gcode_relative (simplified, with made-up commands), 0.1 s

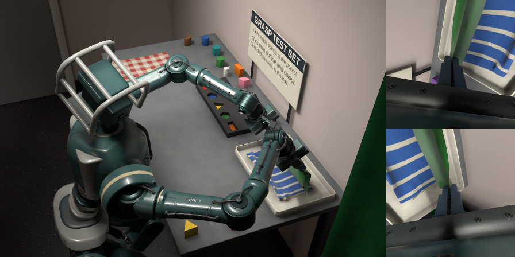R 647 -193 130, 59 -1 -81, 81 -1 59, 3. L 644 4 129, 60 -1 -80, -80 -1 -60, 3. Base. Camera -75 -1080 1247, 26 71 -66, 94 -34 0

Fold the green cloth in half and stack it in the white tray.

T1 G91 G1 X3.2 Y0.4 Z2.9 A0.0 B0.0 C0.0 S5.0
T2 G91 G1 X3.2 Y-0.2 Z3.1 A0.0 B0.0 C0.0 S5.4
